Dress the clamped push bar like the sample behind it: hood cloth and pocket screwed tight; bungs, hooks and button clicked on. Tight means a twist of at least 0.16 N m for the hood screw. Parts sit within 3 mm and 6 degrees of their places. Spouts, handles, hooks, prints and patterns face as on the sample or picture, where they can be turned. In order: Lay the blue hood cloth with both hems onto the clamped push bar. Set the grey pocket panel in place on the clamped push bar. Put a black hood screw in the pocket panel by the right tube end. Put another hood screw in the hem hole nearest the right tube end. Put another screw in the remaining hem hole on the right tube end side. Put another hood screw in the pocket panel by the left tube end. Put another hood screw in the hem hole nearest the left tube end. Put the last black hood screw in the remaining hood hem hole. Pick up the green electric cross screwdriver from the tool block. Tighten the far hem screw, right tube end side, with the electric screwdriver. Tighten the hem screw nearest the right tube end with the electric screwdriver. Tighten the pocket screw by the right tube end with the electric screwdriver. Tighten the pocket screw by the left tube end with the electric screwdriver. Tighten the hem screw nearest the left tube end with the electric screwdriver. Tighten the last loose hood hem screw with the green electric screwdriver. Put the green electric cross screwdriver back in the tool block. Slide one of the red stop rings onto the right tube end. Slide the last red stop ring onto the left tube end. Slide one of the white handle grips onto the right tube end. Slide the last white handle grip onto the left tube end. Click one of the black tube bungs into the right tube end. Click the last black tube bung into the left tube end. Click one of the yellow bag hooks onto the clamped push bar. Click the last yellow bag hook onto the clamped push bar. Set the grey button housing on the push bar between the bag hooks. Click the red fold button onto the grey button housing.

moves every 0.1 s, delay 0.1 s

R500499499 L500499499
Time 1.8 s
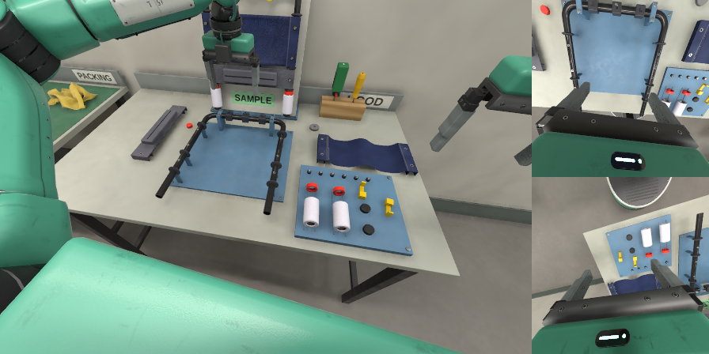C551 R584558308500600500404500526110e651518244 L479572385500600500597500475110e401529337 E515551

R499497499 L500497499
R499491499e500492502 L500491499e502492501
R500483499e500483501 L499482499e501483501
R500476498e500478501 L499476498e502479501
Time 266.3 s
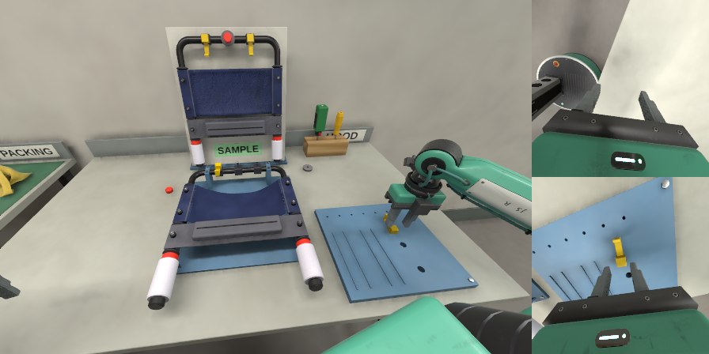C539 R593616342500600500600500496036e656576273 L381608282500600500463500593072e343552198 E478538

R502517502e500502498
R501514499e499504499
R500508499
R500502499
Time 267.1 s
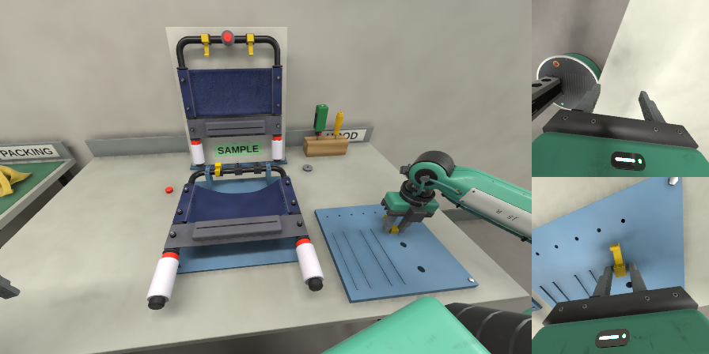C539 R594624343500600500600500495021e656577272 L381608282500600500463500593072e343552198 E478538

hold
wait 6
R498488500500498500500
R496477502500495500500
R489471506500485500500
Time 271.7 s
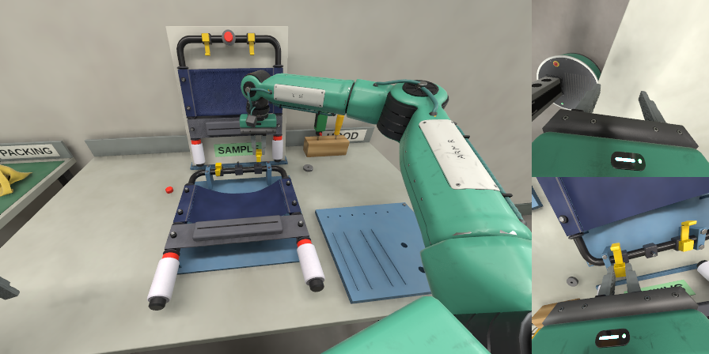C539 R494596400500600500400500493019e574540352 L381609282500600500463500593072e344552197 E478538

R499507500
R500504499
R501503499
hold
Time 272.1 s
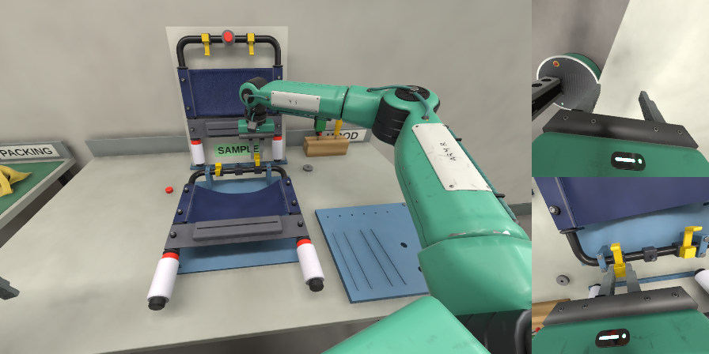C539 R492599401500600500401500489019e574541352 L381608282500600500463500593072e343552197 E478538

hold
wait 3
R502499499
hold
hold
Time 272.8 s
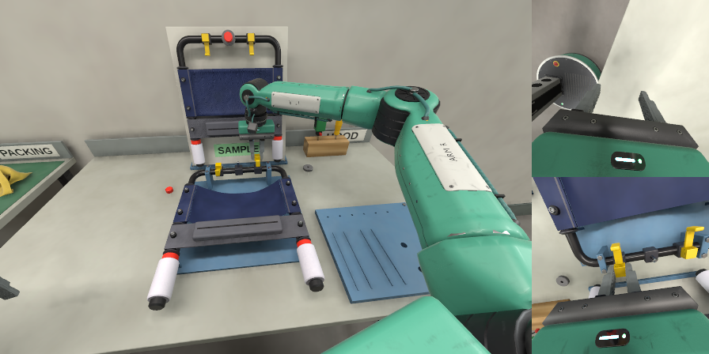C539 R493600401500600500401500489019e574541352 L381608282500600500463500593072e343552197 E478538

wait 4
R502505499500499499500e497500500
R502512499e497503501
R501514499e497506502
R502513500
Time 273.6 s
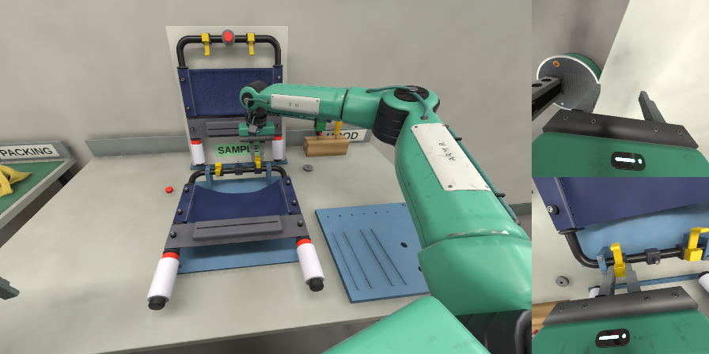C539 R493603400501600500401501488019e574542352 L381608282500600500463500593072e344552197 E478538

R502512500
R501511499
R501512499
R501516499
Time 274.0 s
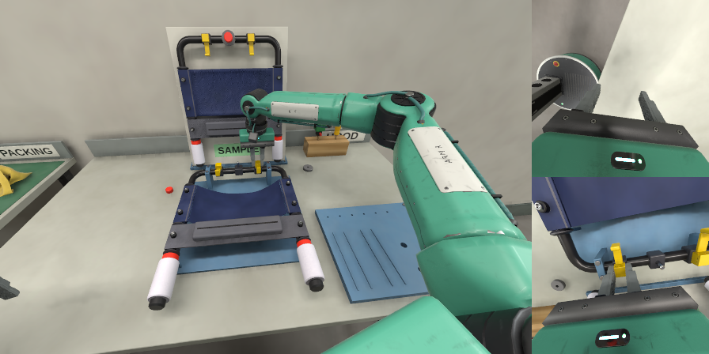C539 R493607401501600501401501488019e574543353 L381609282500600500463500593072e343552197 E478538

hold
R502517499
hold
hold
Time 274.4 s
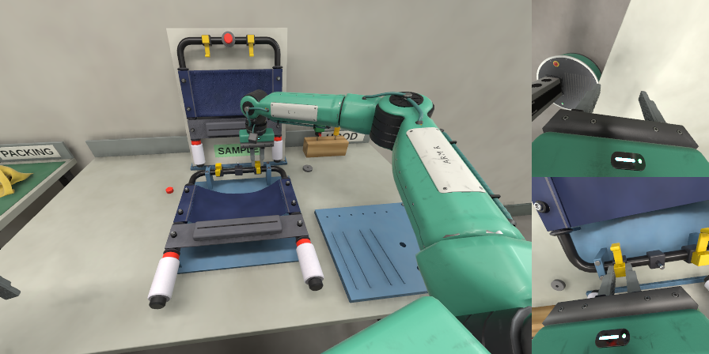C538 R493607402500600501401500488019e573544354 L381609282500600500463500593072e343553198 E478538

R502511499
R502506499
R501501499
R501497499
R501496499
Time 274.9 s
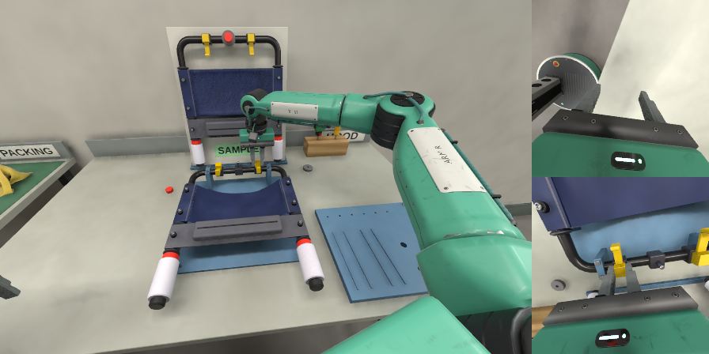C539 R493607401501600500401501488019e574544353 L381609282500600500463500593072e343552198 E478538

hold
hold
R501497499499500500517
R501498499
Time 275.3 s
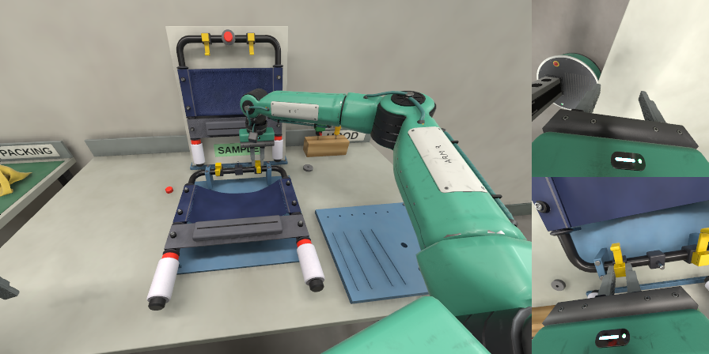C539 R493607401501600500401501488019e574543352 L381608281500600500463500593072e344552197 E478538

R501500499
hold
hold
hold
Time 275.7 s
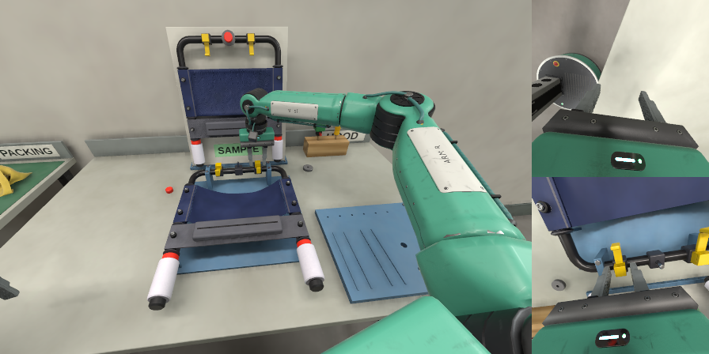C539 R493606401501600499401501488036e573544353 L381608282500600500463500593072e343552197 E478538

hold
hold
R502489499
R504477500500500500522
R513466504501501500500
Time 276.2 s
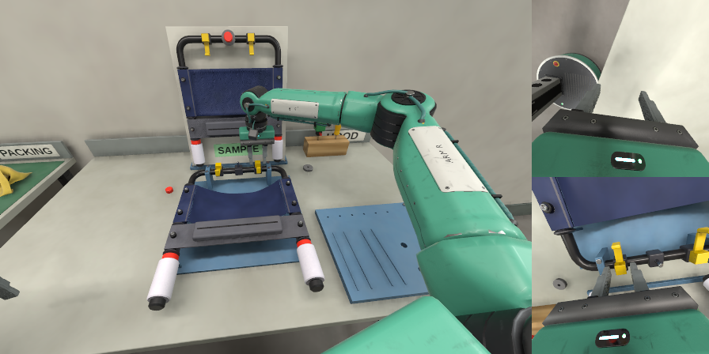C539 R494602401501600499401501488049e574542352 L381609282500600500463500593072e344552197 E478538

R524463506501502500500
R535472498500503501500e526488492
R541487486500504501500e538493489
R542500476500504500500
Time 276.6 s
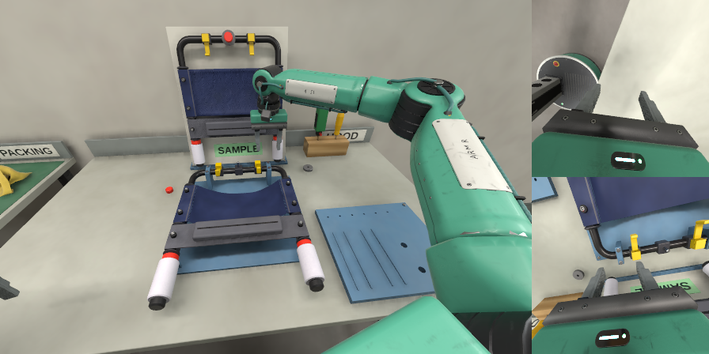C539 R505591401500600500400500492058e581537350 L381609282500600500463500593072e344552197 E478538

R540510470500503500500
R540514467500503500500
R540514467500503500500
R540514467499503500500e541508478
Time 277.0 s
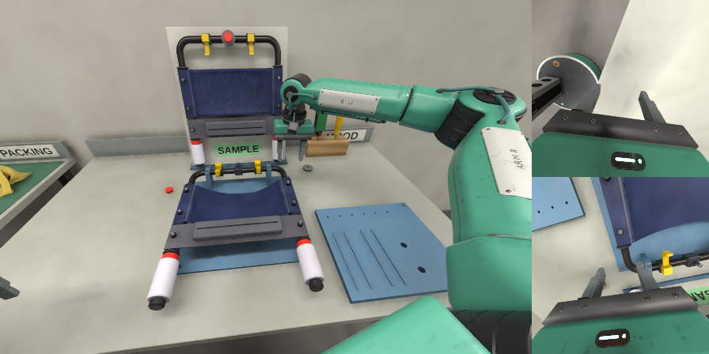C539 R525596386500600501400500497058e607541340 L381609282500600500463500593072e343552197 E478538

R540515470499503499500
R539517483500504499500
R537521500500505500500
R526521522499505500500
